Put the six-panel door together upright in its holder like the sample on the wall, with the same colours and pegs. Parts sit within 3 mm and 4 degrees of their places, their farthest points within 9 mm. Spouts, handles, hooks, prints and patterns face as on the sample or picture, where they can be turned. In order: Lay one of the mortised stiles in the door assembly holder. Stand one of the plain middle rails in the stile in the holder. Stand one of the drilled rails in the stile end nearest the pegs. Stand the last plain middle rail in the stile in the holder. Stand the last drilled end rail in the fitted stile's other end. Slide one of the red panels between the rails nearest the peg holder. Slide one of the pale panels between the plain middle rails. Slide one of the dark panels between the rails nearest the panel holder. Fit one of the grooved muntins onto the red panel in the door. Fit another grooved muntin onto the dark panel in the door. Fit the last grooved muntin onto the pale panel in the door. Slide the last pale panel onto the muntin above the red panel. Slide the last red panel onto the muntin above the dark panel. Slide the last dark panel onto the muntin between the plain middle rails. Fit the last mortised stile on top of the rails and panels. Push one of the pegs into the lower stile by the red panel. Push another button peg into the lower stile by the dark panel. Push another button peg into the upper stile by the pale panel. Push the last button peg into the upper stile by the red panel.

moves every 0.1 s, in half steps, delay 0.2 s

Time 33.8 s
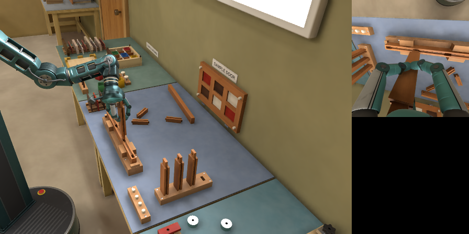C535 R445684511517598486503513599012t500493646i507504647m475514653e372639522

hold
R498500499
hold
hold
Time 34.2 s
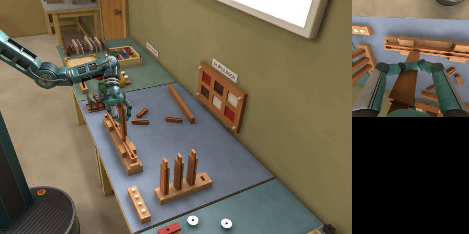C535 R445685511517598486503513599012t500493646i507504647m475514653e372639522

hold
R500504500
R500510500
R499516502
R499518502
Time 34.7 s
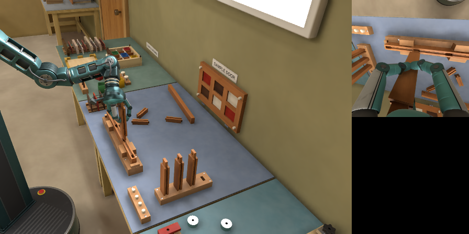C535 R445686511517598486503513599012t500493646i507504647m475514653e372639522

R500520500
R500522500
hold
R500518500
